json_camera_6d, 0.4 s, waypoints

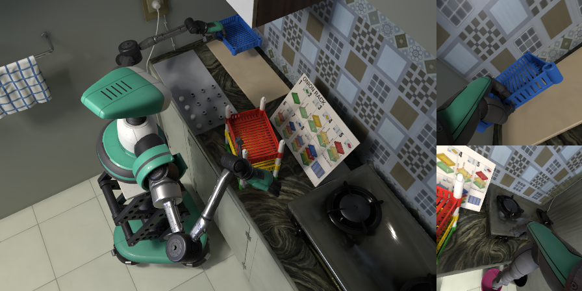R 155 150 1444, 1 54 84, 100 3 -4, 96, tips 15 -12 123, 21 106 124, 4 106 125, -13 107 122, -28 104 102. L 20 -568 2103, 31 37 88, -82 57 5, 0, tips 15 -43 122, 24 -54 125, 6 -54 126, -10 -42 56, -22 -42 51. Base. Camera 2438, -1 -54 -84
{"right": {"position": [0.155, 0.150, 1.444], "rotation": [0.050, -0.843, 0.535, 0.999, 0.034, -0.039], "gripper": 0.096, "thumb": [0.015, -0.012, 0.123], "index": [0.021, 0.106, 0.124], "middle": [0.004, 0.106, 0.125], "ring": [-0.013, 0.107, 0.122], "little": [-0.028, 0.104, 0.102]}, "left": {"position": [0.020, -0.568, 2.103], "rotation": [0.483, 0.732, -0.480, -0.818, 0.573, 0.052], "gripper": 0.000, "thumb": [0.015, -0.043, 0.122], "index": [0.024, -0.054, 0.125], "middle": [0.006, -0.054, 0.126], "ring": [-0.010, -0.042, 0.056], "little": [-0.022, -0.042, 0.051]}, "base": [0.000, 0.000, 0.000]}

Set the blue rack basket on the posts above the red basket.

{"right": {"position": [0.154, 0.150, 1.444], "rotation": [0.050, -0.844, 0.535, 0.999, 0.034, -0.039], "gripper": 0.096, "thumb": [0.015, -0.012, 0.123], "index": [0.021, 0.106, 0.124], "middle": [0.004, 0.106, 0.125], "ring": [-0.013, 0.107, 0.122], "little": [-0.028, 0.104, 0.102]}, "left": {"position": [0.020, -0.496, 1.974], "rotation": [0.379, 0.778, -0.501, -0.861, 0.495, 0.117], "gripper": 0.000, "thumb": [0.024, -0.089, 0.088], "index": [0.017, -0.025, 0.107], "middle": [0.003, -0.024, 0.103], "ring": [-0.010, -0.043, 0.056], "little": [-0.021, -0.042, 0.051]}, "base": [0.000, 0.000, 0.000]}
